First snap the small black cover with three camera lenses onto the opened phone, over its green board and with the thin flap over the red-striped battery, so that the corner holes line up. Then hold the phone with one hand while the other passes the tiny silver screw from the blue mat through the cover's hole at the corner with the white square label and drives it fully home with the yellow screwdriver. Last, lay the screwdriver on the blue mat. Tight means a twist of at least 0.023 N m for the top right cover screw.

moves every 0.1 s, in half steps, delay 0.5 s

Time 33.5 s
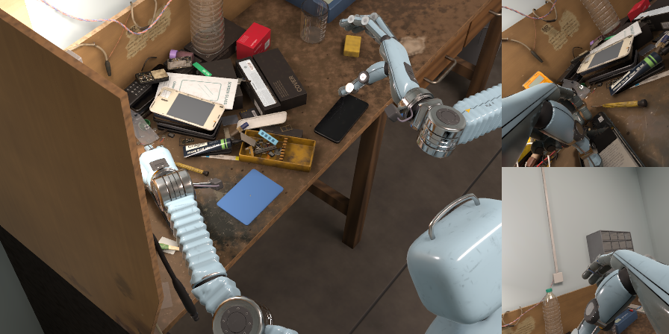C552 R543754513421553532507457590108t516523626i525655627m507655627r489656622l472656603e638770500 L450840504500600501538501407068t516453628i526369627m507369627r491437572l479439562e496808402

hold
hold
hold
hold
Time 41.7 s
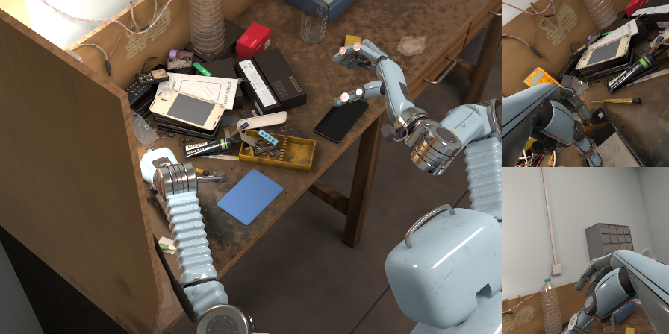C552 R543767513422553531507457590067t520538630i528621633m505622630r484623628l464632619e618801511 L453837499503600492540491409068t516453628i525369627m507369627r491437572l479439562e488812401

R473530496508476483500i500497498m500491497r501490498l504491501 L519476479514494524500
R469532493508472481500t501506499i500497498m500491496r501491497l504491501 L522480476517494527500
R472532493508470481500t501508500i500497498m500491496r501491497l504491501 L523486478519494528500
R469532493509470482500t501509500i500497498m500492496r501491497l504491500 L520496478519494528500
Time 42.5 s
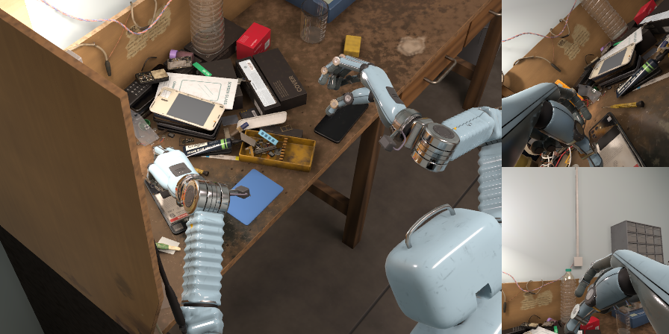C552 R536775511425563519481452586038t521547628i525607630m505597623r487598625l470607625e627804511 L457830494482598506545513412068t516453628i525369627m507369627r491437572l479439562e483816389

R467532494509470482500t500502501m501493495r501492495l503491499 L521500481516494528500
R467534494509472482500t500502501m502493495r501492495l503491498 L519500479519494528500e501530483
R467534494509472482500t500502500m501493494r501493495l503491498 L518500481519492528500
R468532492509470482500t500502500m500494494r500493495l503491498 L517502483516492528500
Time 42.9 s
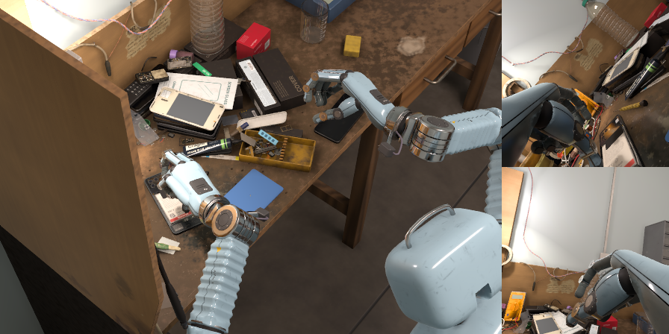C552 R530783509432573508456451575018t522560629i525603628m505587618r488587620l474596626e635806510 L460829490460590518544536418068t516453628i525369627m507369627r491437572l479439562e480822380

R467534494509470482500m500494494r501493494l503492497 L517502485514492527500
R467534494509472482500t501502500m500494494r500493494 L513502487512494520500
R466534491509472482500t501502500m499495494r501494494 L508502491507496513500
R466534491509472482500t500502500m499495494r501494494l502497498 L504502495504498508500
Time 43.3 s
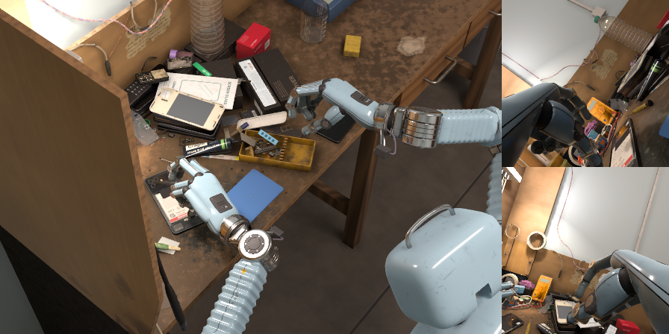C552 R523792508443582499434454560012t522562629i525603627m506578612r489576614l478584624e637809510 L464828486441576527538556427068t516453628i525369627m507369627r491437572l479439562e480829376

R465534492509472482500t500502500m499495494r501494494
R466534491508472481500t500502500m500495494r500495494l502498498
R466534491508472481500t500502500m500496493r500495494l502498498
R468536492509472482500t500502500m500496493r500495493
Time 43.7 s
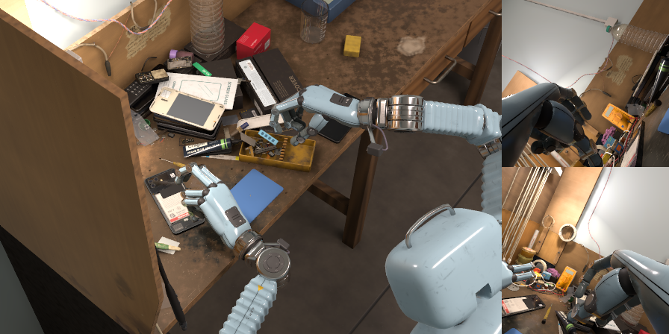C552 R516800506456590494417462540007t523564629i525603627m506571604r490568607l480575620e632812511 L467828483428561532530570435068t516453628i525369627m507369627r491437572l479439562e481837374

R469536491509472482500t500502500m500496493r501495493l502498498
R470540489510472485500t500502500m500497494r501496493l502499498 L500498500
R473544492510474485500t500502499m500498494r500496493l503499498
R478548492507478485500t500502499m500499495r500496493l503499498
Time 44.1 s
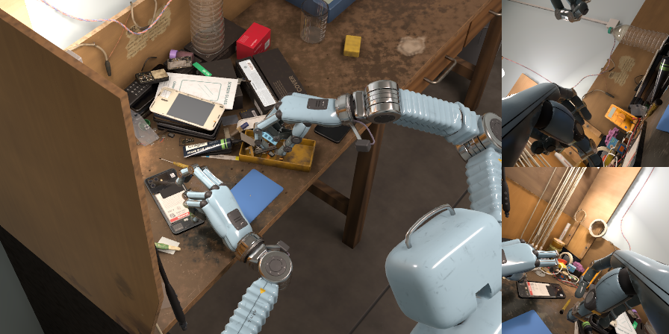C552 R509808504472596492405474518001t523566629i525603627m505565596r490562600l481572618e622815513 L467828483426559532529571436068t516453628i525369627m507369627r491437572l479439562e482838374

R481550492506480487500t500502500m500500496r500497494l503499498
R483552492507480488500t501502500m500501497r500499495l503499498
R483552492508480486500m500501497r500500496l503499498
R482550493508480486500m500501497r500500496l503499498
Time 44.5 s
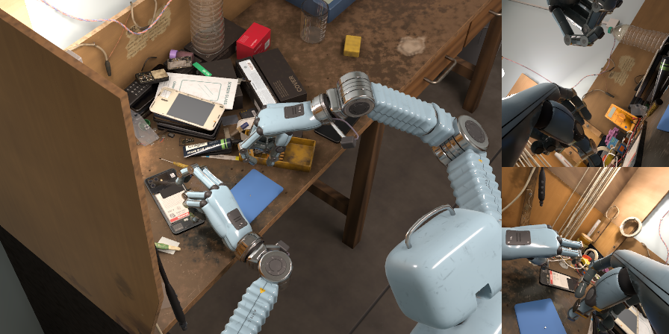C552 R503817502486599494401486495000t523568629i525603627m505560588r491557592l479567616e610817513 L467828483426559532529571436068t516453628i525369627m507369627r491437572l479439562e482838374

R484548495507482488500t500502499m500501497r500501497l502499498e468502492
R488538496505486491500t500502499m500501497r500501497l502499498
R494524495502490494500t500502499r500501497l502499498
R497512497t500502500r500501497l502499498
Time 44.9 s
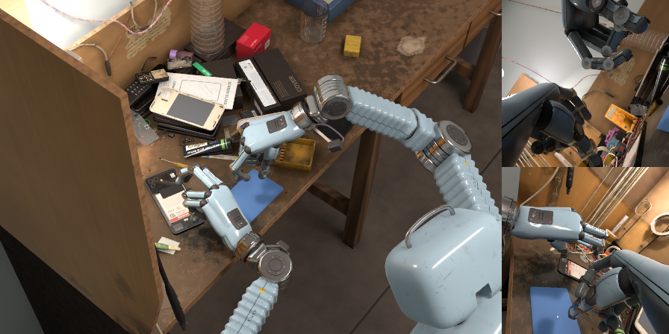C552 R499829501498600498402498479000t524571629i525603627m505561583r491554585l481566614e601820512 L467828483426559532529571436068t516453628i525369627m507369627r491437572l479439562e482838374

R498502499501498498500t500502500r500501497l502499498
Rr500501497l502499498
Rt500502499r500501497l502499498
Rt500502499r500501497l502499498
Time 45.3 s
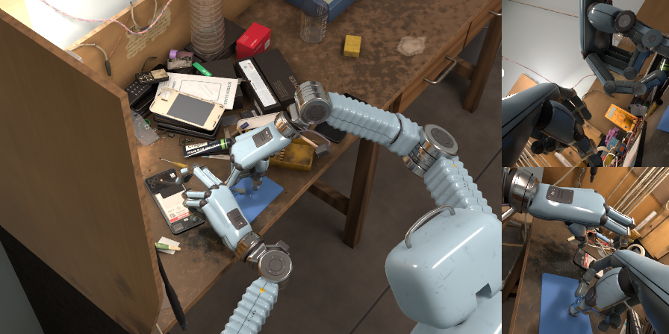C552 R496838500507600503406507467000t524573628i525603627m505562579r491554580l482564611e594821510 L467828483426559532529571436068t516453628i525369627m507369627r491437572l479439562e482838374

Rt500502499r499502497l502499498 L503502497497498500500
Rt500502499l501499498 L505504494496498499500
Rt500502499l501499498 L506504492493498499500
Rt500502499l501499498 L506506489490496502500
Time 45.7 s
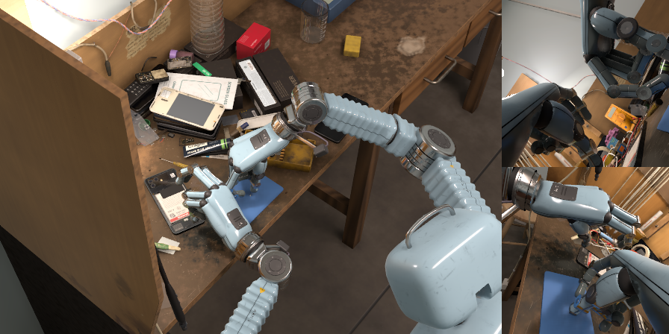C552 R496839500508600503407509465000t524575628i525603627m505562578r491556577l483563609e593821510 L467828483426559532529571436068t516453628i525369627m507369627r491437572l479439562e482838374

Rt500502500l501499497 L506506492492496501500
Rt500502500 L505504494494498501500
Rl501499497
Rt500502499l502498497
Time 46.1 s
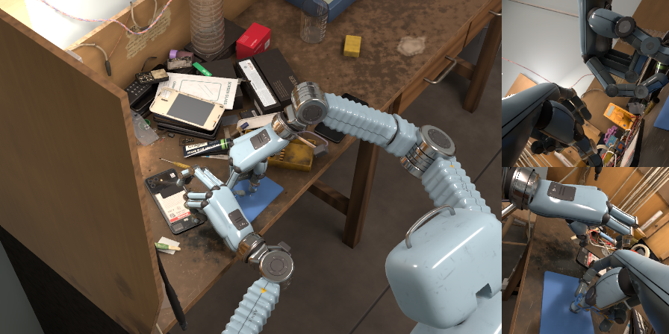C552 R496839500508600503407509465000t525578626i525603627m505562578r490558573l484562607e593821510 L468828482426560530530569434068t516453628i525369627m507369627r491437572l479439562e482838374

Rt500502499l502498497
Rt500502499l502498497
Rt500502499l502498497
Rt500502499l502498497
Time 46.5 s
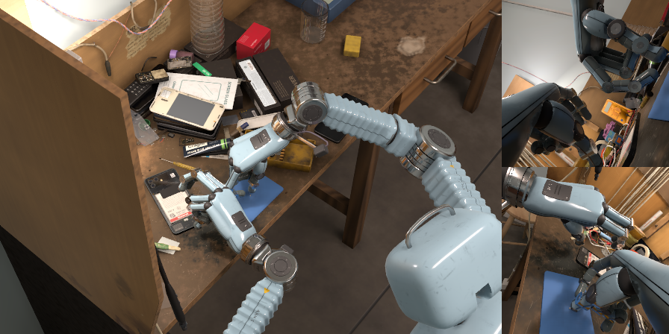C552 R496839500508600503407509465000t525580626i525603627m505562578r490558573l483561605e593821510 L469830481425561525530566431068t516453628i525369627m507369627r491437572l479439562e482837375

Rt500502499l502498497
Rt500502499l502499497
Rt500502499l502499497
Rt500502500l502499497
Rt500502500l502499496
hold
Rt498493502i499491497l503498496
Rt498494502l503498496
Rt498494502i499491498
Rt499494502i499495499l503499496
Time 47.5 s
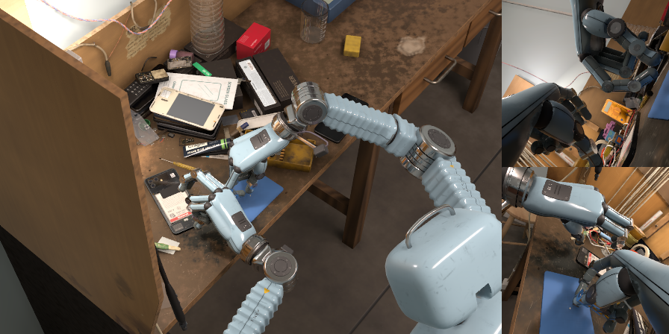C552 R496839500508600503407508465000t525586624i525603627m505562578r490558572l483559601e593821510 L468830481425561525531566431068t516453628i525369627m507369627r491437572l479439562e482837374

Rl503499496
hold
Rl503499496
Rt500499500
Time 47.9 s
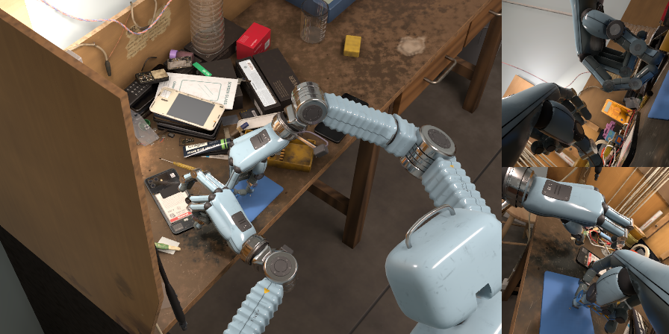C552 R496839500508600503407508465000t524582625i525597625m505562578r490558572l482558598e593821510 L468830481425561525531566431068t516453628i525369627m507369627r491437572l479439562e482837374

Rt500498500l503499496
Rt499498500
Rt499497501l502500497
Rt499497501l502500497
Rt499496501l502500497
Rt500498500l502500497
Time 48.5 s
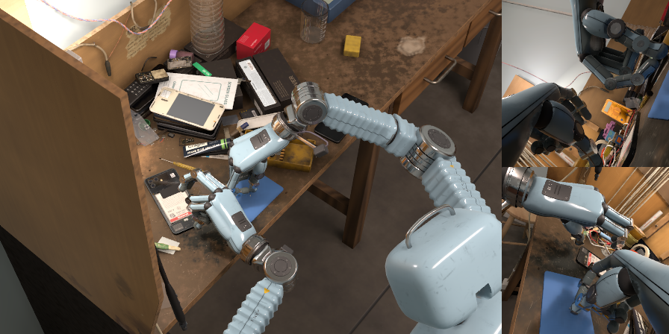C552 R496839500508600503407508465000t523576627i524592625m505562578r490558572l483556593e593821510 L468830481425561525531566431068t516453628i525369627m507369627r491437572l479439562e482837374

Rl502500497
Rl502500496
hold
Rt500502500l502500496
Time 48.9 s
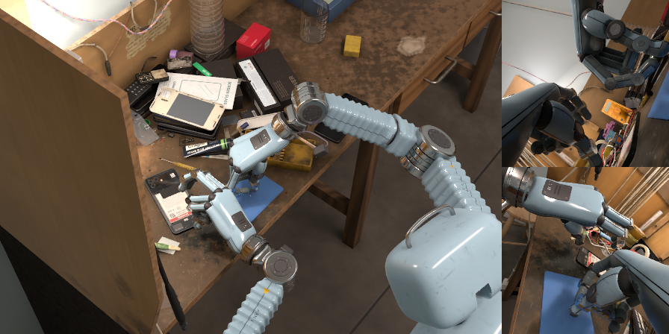C552 R496839500508600503407508465000t523573628i524592625m505562578r490558573l482555590e593821510 L468830481425561525531566431068t516453628i525369627m507369627r491437572l479439562e482837374

Rt500504499l502500496
Rt500504499
Rt500504499l502500497
Rt500504499l502500497
Rt500504499l502500497
Rt500502500l502500497
Rl502500497
Rt499500500l502500497
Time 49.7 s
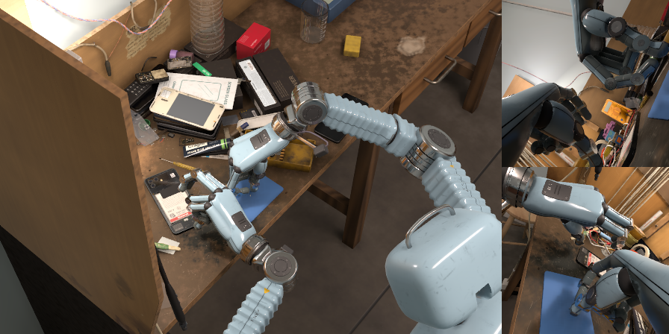C552 R496839500508600503407508465000t523577627i524592625m505562578r490558572l482555583e593821510 L468830481425561525531566431068t516453628i525369627m507369627r491437572l479439562e482837374

Rl502500497
Rl502501497
Rl502501497
Rl502501497
Rl502500496
Rt500501500
Rl502500496
Rl502501497
Rt500502500l502501497
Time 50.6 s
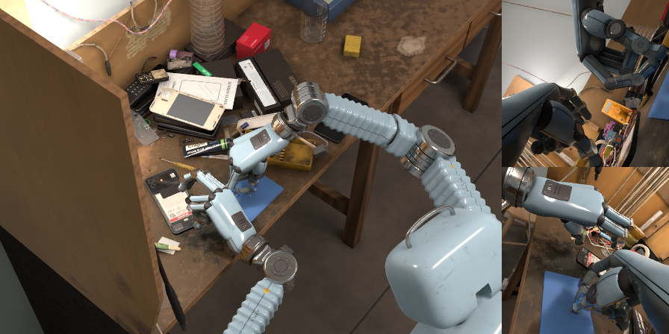C552 R496839500508600503407508465000t523578627i524593625m505562578r490558572l481555577e593821510 L468830481425561525531566431068t516453628i525369627m507369627r491437572l479439562e482837374

Rl502501497
Rl501501497
Rl501501497
Rl501501497
Rl502501497
Rl502501497
Rl502501497
hold
Rl501501497
R503502500
R503504500
R502506501l502501498
R502506501
R503506500
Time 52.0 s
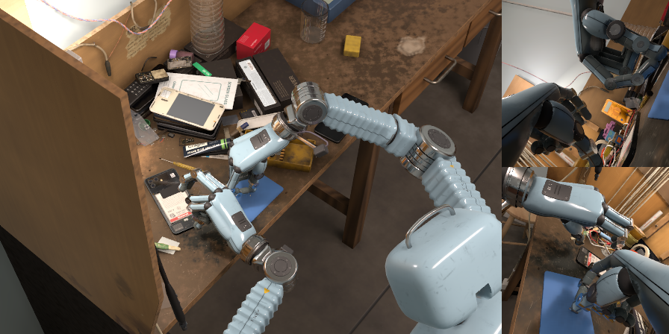C552 R496839500508600503407508465000t523579627i524593625m505562578r490559572l480557569e593821510 L468830481425561525531566431068t516453628i525369627m507369627r491437572l479439562e482837374

R503506500
R503504500
R503502500 L500498500
hold
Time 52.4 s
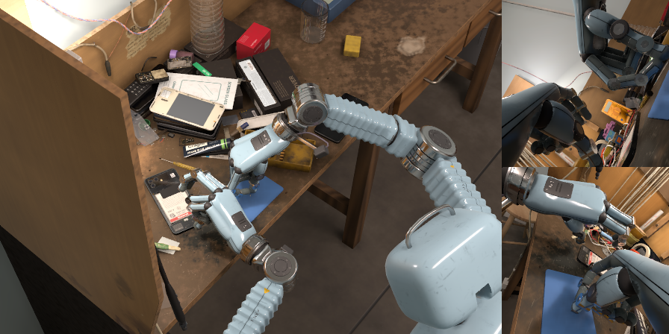C552 R496840500508600503407509465000t523579627i524593625m505562578r490558572l479557567e593822510 L468830481425561525531566431068t516453628i525369627m507369627r491437572l479439562e482837374

hold
hold
Rt500503499
hold
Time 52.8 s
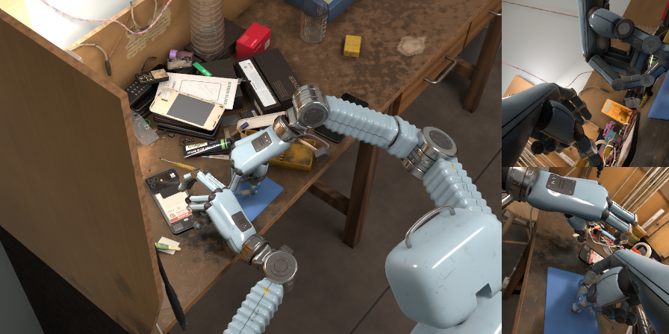C552 R496841500508600503407508465000t523579627i524593625m505562578r490558572l479558567e594823510 L468830481425561525531566431068t516453628i525369627m507369627r491437572l479439562e482837374

hold
hold
hold
hold
L501498498
hold
hold
hold
Rt500503499
hold
hold
Rt500503499
hold
hold
hold
hold
hold
Rt500498501
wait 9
R501500498
hold
hold
R500500500
hold
hold
R501500498
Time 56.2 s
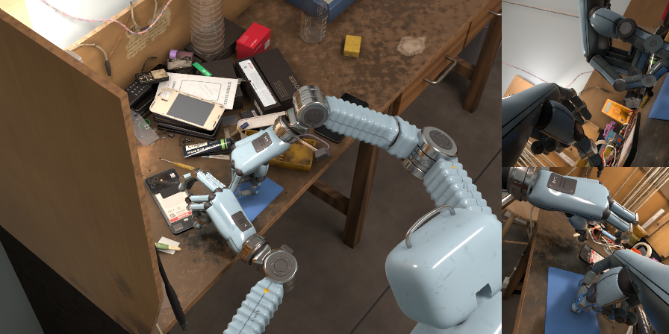C552 R497842500508600503407508465000t523578627i524593625m505562578r490558572l479558567e594823510 L468829481425561525531566431068t516453628i525369627m507369627r491437572l479439562e482837375

hold
hold
hold
R498500499
hold
R501500498
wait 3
R500500500
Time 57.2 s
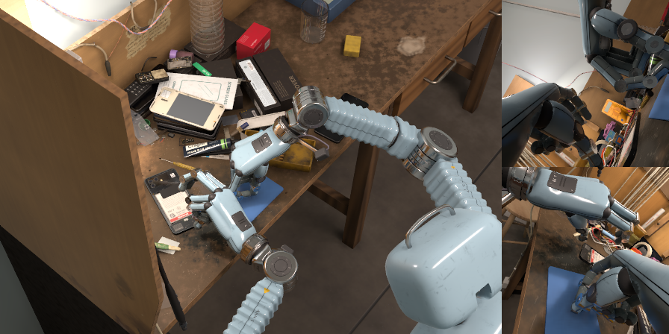C552 R496842500508600503407509465000t523578627i524593625m505562578r490558572l479558567e594823510 L468829481425561525531566431068t516453628i525369627m507369627r491437572l479439562e482837375

hold
hold
R501500498
hold
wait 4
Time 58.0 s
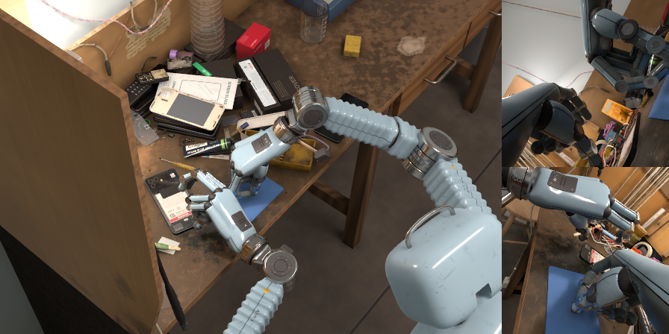C552 R496842500508600503407508465000t523578627i524593625m505562578r490558572l479558567e594823510 L468829481425561525531566431068t516453628i525369627m507369627r491437572l479439562e482837375

hold
R501498498
hold
hold
Rt500502500
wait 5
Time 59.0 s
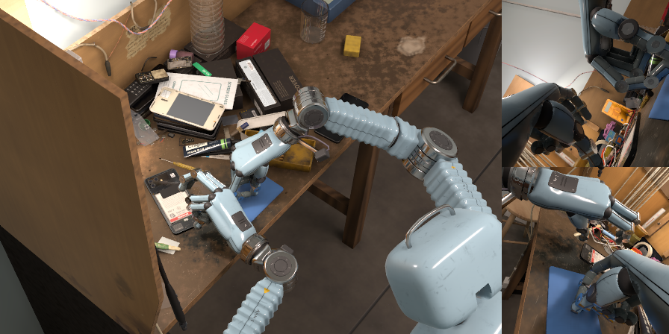C552 R497842500508600503407508465000t523579627i524593625m505562578r490558572l479558567e594823510 L468829481425561525531566431068t516453628i525369627m507369627r491437572l479439562e482837375

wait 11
R500498500
hold
R501498498
hold
hold
hold
hold
hold
R500500500
hold
hold
hold
Rt500503499
hold
hold
hold
hold
hold
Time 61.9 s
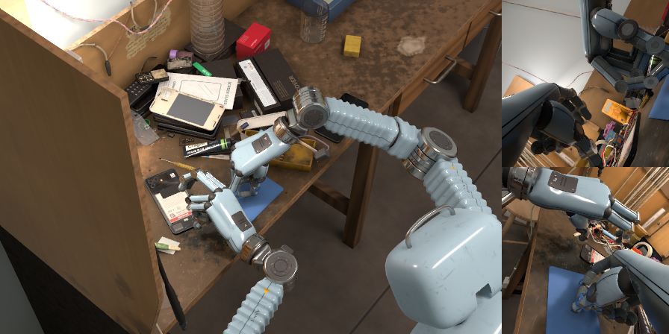C552 R496842500508600503407508465000t523579627i524593625m505562578r490558572l479558567e594823510 L468829481425561525531566431068t516453628i525369627m507369627r491437572l479439562e482837375

hold
hold
hold
hold
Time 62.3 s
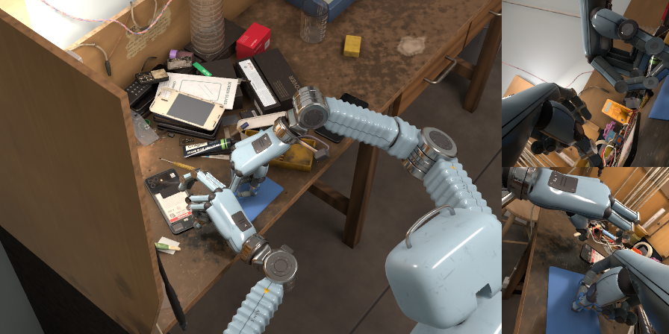C552 R496842500508600503407508465000t523580626i524593625m505562578r490558572l479558567e594823510 L468829481425561525531566431068t516453628i525369627m507369627r491437572l479439562e482837375

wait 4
R501498498
hold
hold
R500498500
hold
hold
R501500498
hold
hold
R500500500
hold
hold
R501500498
hold
hold
Rt499501500i500499500
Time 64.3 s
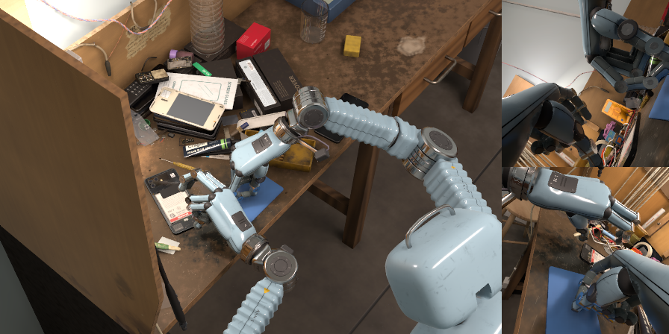C552 R496842500508600503407508465000t523580626i524593625m505562578r490558572l479558567e594823510 L468829481425561525531566431068t516453628i525369627m507369627r491437572l479439562e482837375

Rt499501500i500498500
Rt499502499
R500498500i500497499
R500496500t499502499
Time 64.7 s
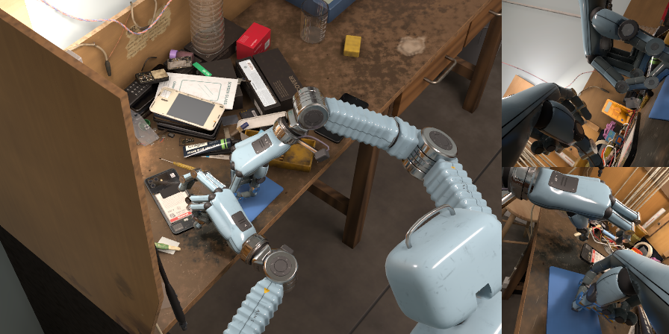C552 R497842500508600503407508465000t524581626i524593625m505562578r490558572l479558567e594823510 L468829481425561525531566431068t516453628i525369627m507369627r491437572l479439562e482837375

Rt500503499i500499499
hold
Rt501502500i499500500
Rt501500500
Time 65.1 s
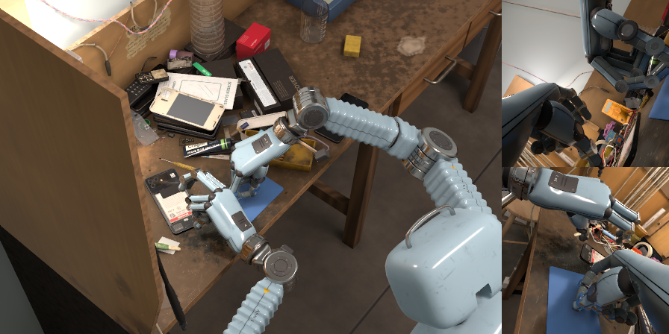C552 R497842500508600503407508465000t523582626i524592625m505562578r490558572l479558567e594823510 L468829480425561525531566431068t516453628i525369627m507369627r491437572l479439562e482837375

hold
Rt500501500
Rt500501500i500498499
Rt500495501
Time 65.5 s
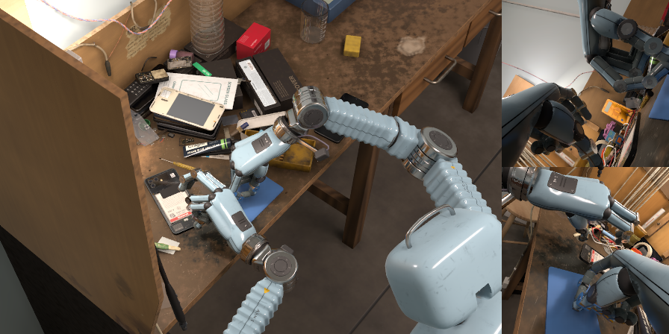C552 R496842500508600503407508465000t523582626i525594625m505562578r490558572l479558567e594823510 L468829481425561525531566431068t516453628i525369627m507369627r491437572l479439562e482837375

Rt500494501
Rt500494502
Rt499496501
Rt499497501
Rt499495501
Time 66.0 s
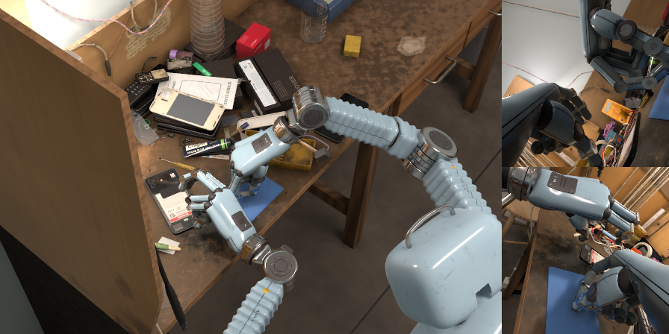C552 R496842500508600503407508465000t523579627i524594625m505562578r490558572l479558567e594823510 L468829481425561525531566431068t516453628i525369627m507369627r491437572l479439562e482837375

hold
Rt500496501
Rt500496501
hold
Rt499496500
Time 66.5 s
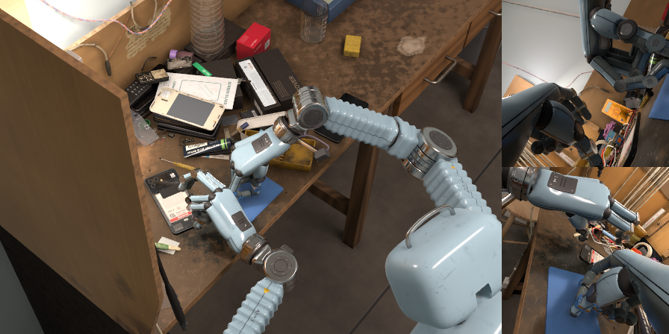C552 R496842500508600503407508465000t523573628i524592624m505562578r490558572l479558567e594823510 L468829481425561525531566431068t516453628i525369627m507369627r491437572l479439562e482837375

hold
Rt500499500
Rt501506499
Rt501508498
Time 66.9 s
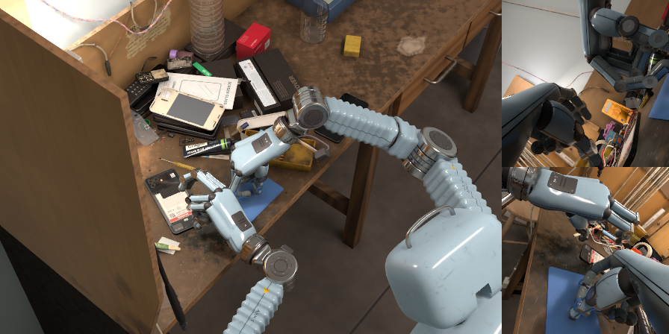C552 R496842500508600503407508465000t523569629i524592624m505562578r490558572l479558567e594823510 L468829481425561525531566431068t516453628i525369627m507369627r491437572l479439562e482837375

Rt500505499
Rt500503499
Rt500502499
hold
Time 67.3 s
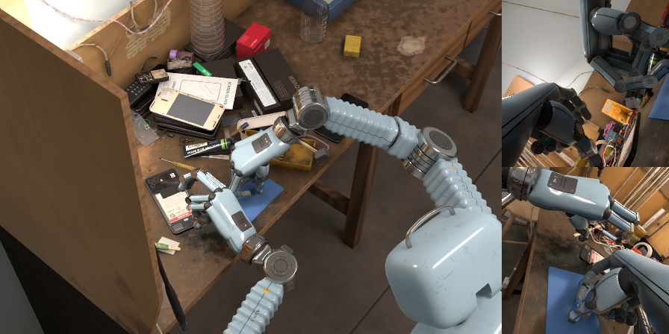C552 R496842500508600503407508465000t522565629i524592624m505562578r490558572l479558567e594823510 L468829481425561525531566431068t516453628i525369627m507369627r491437572l479439562e482837375

hold
hold
hold
hold
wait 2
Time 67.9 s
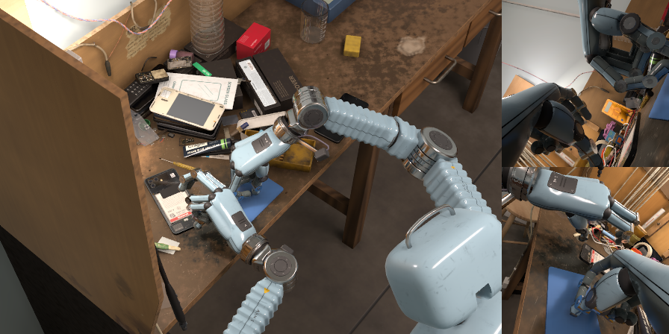C552 R496842500508600503407508465000t523574627i524592624m505562578r490558572l479558567e594823510 L468829481425561525531566431068t516453628i525369627m507369627r491437572l479439562e482837375

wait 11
Rt499501500
hold
hold
Rt500501500
Rt500501500
hold
Rt500501500
Rt500501500
hold
Rt500501500
hold
Rt500501500
hold
hold
Rt500501500
hold
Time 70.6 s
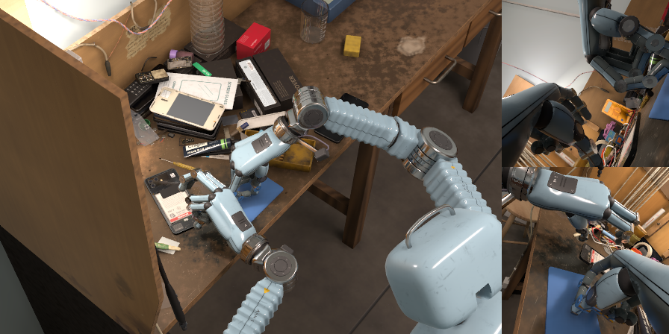C552 R496842500508600503407508465000t523576627i524592624m505562578r490558572l479558567e594823510 L468829481425561525531566431068t516453628i525369627m507369627r491437572l479439562e482837375

Rt500502499
Rt500504499
Rt500503499
Rt500501500
Rt500504499
hold
Rt501506498
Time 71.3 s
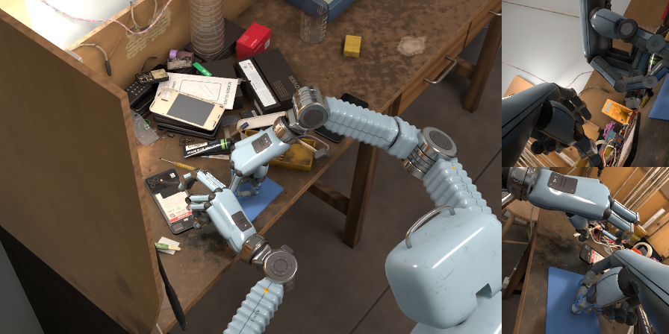C552 R496842500508600503407508465000t523577627i524592624m505562578r490558572l479558567e594823510 L468829481425561525531566431068t516453628i525369627m507369627r491437572l479439562e482837375

Rt501506498
Rt500505498
hold
Rt500503499
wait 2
